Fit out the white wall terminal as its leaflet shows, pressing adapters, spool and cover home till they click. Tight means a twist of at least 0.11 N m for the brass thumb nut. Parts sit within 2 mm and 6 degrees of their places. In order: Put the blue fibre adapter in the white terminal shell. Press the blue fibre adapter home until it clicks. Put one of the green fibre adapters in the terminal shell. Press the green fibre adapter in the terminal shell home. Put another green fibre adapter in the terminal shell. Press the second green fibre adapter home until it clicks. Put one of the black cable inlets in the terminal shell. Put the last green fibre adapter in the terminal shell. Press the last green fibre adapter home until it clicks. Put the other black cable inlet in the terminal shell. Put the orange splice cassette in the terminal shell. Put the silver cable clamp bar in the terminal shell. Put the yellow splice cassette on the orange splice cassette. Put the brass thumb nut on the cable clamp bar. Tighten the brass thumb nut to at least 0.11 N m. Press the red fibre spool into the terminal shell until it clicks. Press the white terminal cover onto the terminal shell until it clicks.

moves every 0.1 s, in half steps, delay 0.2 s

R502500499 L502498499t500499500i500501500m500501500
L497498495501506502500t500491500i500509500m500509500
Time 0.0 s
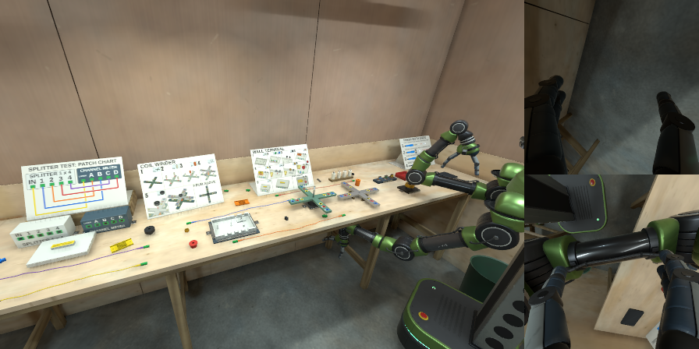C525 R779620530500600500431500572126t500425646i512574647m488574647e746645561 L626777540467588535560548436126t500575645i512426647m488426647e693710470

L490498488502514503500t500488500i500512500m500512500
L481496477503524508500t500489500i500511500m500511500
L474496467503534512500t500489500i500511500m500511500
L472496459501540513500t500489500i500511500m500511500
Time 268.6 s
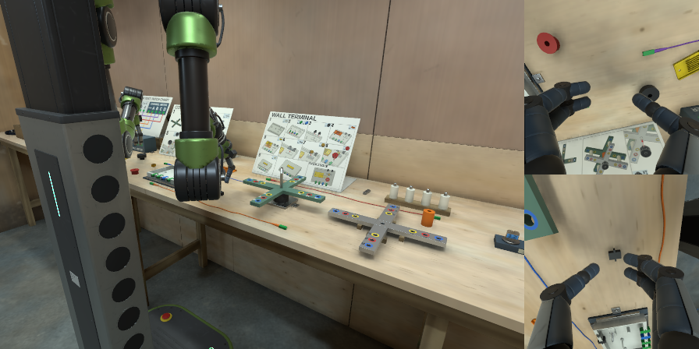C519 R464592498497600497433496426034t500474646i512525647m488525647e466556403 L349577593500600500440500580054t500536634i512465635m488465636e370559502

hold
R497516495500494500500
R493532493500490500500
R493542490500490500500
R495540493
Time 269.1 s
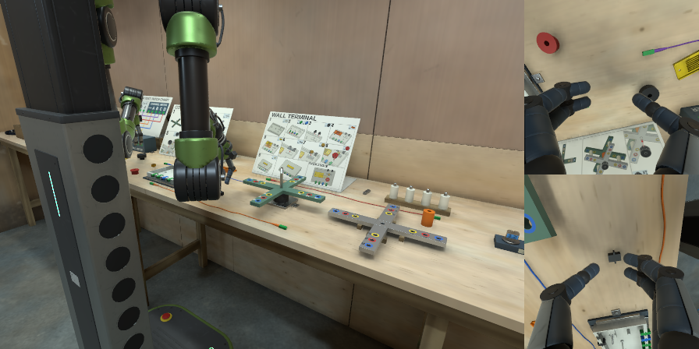C519 R464593498497600497434496425034t500474646i512525647m488525647e466556403 L349577593500600500440500580054t500536634i512465635m488465636e370559502

R498530497
R499522498
R502514499
hold
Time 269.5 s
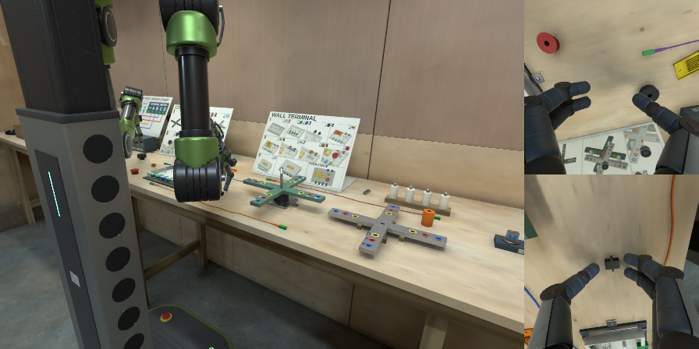C519 R463599497498600497437496423034t500474646i512525647m488525647e466555401 L349577593500600500440500580054t500536634i512465635m488465636e370559502

R500502497
Rt500504500i500495500m500495500
Rt500505500m500494500
Ri500495500m500494500
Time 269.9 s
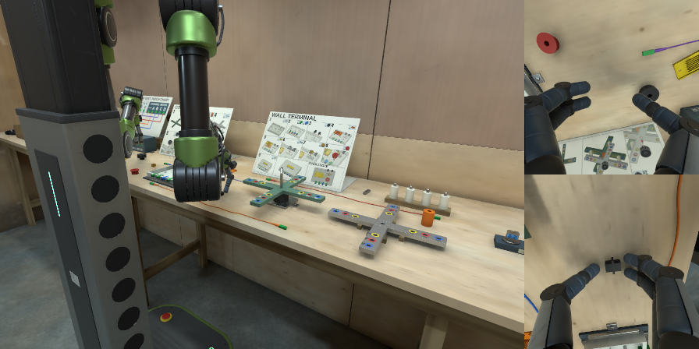C519 R463601497498600497437496422033t500474645i512525647m488525647e466555400 L349577593500600500440500580054t500536634i512465635m488465636e370559502

Rt500505500i500495500m500494500
Rt500505500i500495500m500494499
Rt500505500i500495500m500494499
Rt500505500i500495500m500494500
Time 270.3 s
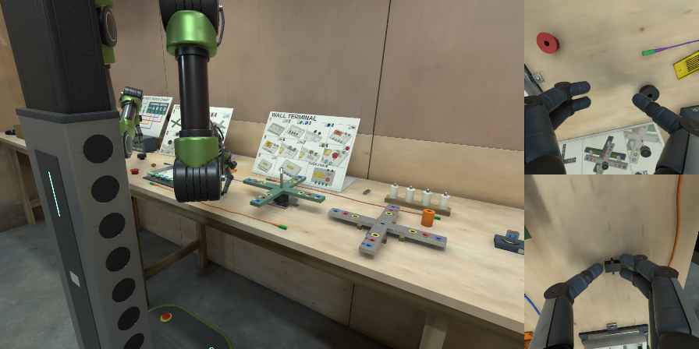C519 R463601497498600497437496422019t500481645i512518647m488517647e466555400 L349577593500600500440500580054t500536634i512465635m488465636e370559502

Rt500501500i500499500m500499500
Rt500504498i500496498m500498499
hold
Rt500506498i500495498m500497498
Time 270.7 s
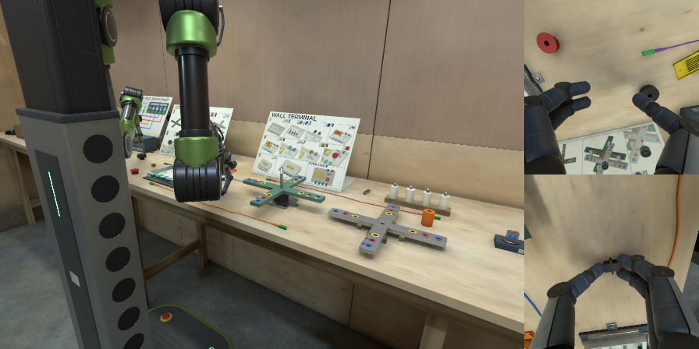C519 R463601497498600497437496422016t500482646i512516647m488514647e466555400 L349577593500600500440500580054t500536634i512465635m488465636e370559502

R500496497m500497499
R499490498
R499482498
R500476500
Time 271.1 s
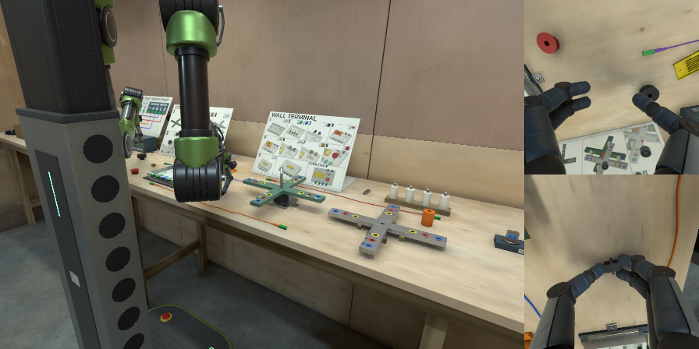C519 R463601497498600497437496423014t500483645i512516647m488513646e466555400 L349577593500600500440500580054t500536634i512465635m488465636e370559502

R500470497
R502462499
R499454498
R499450498
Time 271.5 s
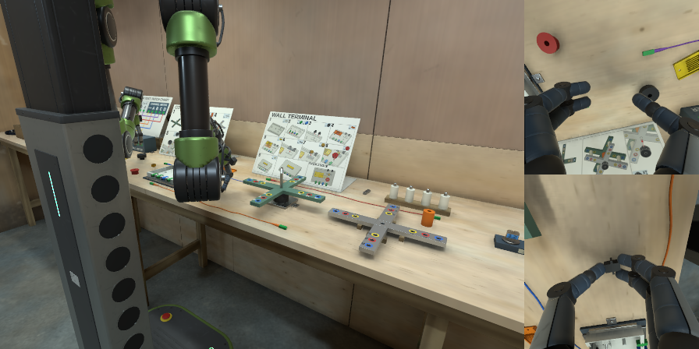C519 R463597497498600497437496422014t500483645i512517647m488512646e466555401 L349577593500600500440500580054t500536634i512465635m488465636e370559502

R499450498
R499454498
R500468497
hold
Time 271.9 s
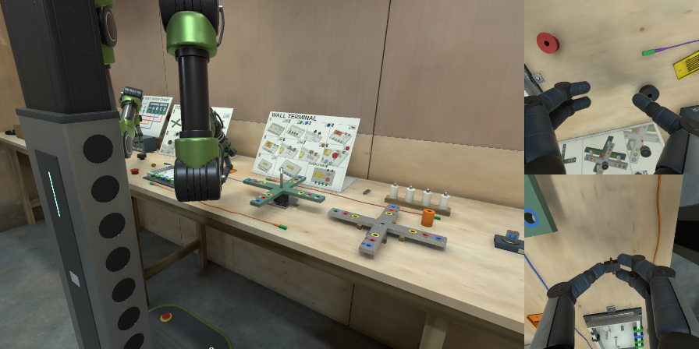C519 R463588497497600497437496422014t500483645i512517647m488512646e466556403 L349577593500600500440500580054t500536634i512465635m488465636e370559502

hold
hold
Rm500500501
hold
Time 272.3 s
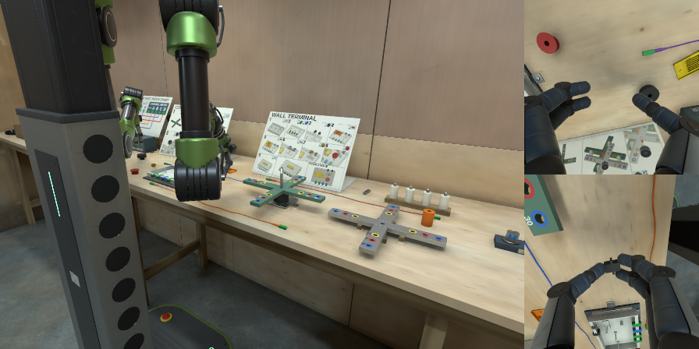C519 R463586497498600497437496422014t500483645i512517647m488512646e466556404 L349577593500600500440500580054t500536634i512465635m488465636e370559502

R495496511498500501500
R490488531500498503500
R480484558499498506500
R468486583497498507500
